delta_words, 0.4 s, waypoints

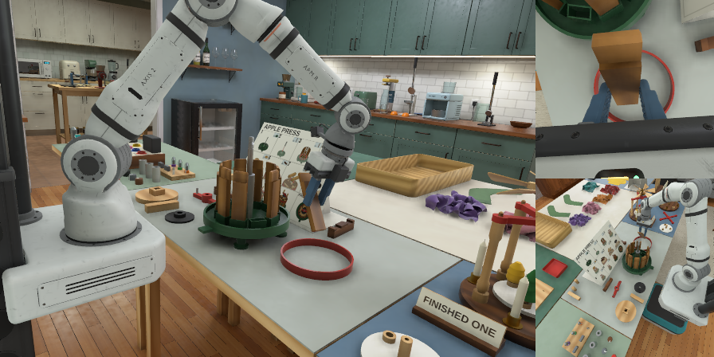R 134 278 844, -25 95 16, 80 11 59, 35. Base. Camera 428, 2 26 96, 100 -7 0

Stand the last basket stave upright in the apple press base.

R left 105 up 23 away 24 tipaway 23 cw 9 tipleft 9 close 10 B500500500
